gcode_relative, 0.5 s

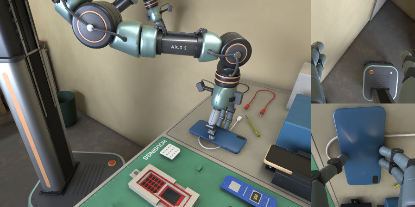R 610 -262 26, 1 0 -100, 59 81 1, 54, tips 0 -36 145, 12 36 146, -12 35 147. L 440 242 160, 37 0 -93, 0 -100 0, 126, tips 0 75 145, 12 -74 147, -12 -74 147. Base. Camera 454 -752 398, -5 86 -51, 100 6 0

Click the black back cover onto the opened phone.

T1 G91 G1 X0.0 Y0.0 Z0.0 A0.0 B0.0 C0.0 S65.0
T1 M100 (thumb) 0.0 -14.3 1.1
T1 M100 (index) 0.0 11.9 0.8
T1 M100 (middle) 0.0 11.3 0.9
